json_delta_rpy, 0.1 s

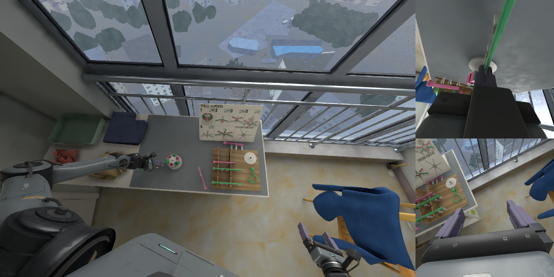R 257 -447 308, 68 4 -73, 3 -100 -3, 94. L 286 397 76, 30 -36 -89, 76 65 0, 5. Base. Head 22 67. Camera 214 22 1007, 36 15 -92, 37 -93 0

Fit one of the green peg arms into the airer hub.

{"left": {"grip": 0.29}}
